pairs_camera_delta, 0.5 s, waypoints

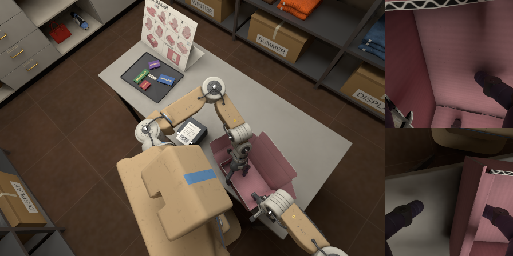R 314 358 1008, 12 34 93, -57 -75 35, 66, tips 0 -40 141, 0 42 141. L 218 243 1076, 7 74 67, 86 -38 33, 74, tips 0 41 144, 0 -49 146. Base. Camera 1125, -9 -40 -91

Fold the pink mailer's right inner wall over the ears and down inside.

R: position x=-6 y=+5 z=-2 rotation rx=-3.0 ry=+0.3 rz=+5.4 grip=-15 thumb thumb_x=+0 thumb_y=+0 thumb_z=+0 index index_x=+0 index_y=-6 index_z=+0 | L: position x=-2 y=+4 z=+8 rotation rx=-0.6 ry=-1.7 rz=+0.9 grip=+3 thumb thumb_x=+0 thumb_y=+7 thumb_z=+1 index index_x=+0 index_y=+4 index_z=+0 | base forward=+0 left=+0 turn_left=+0.0
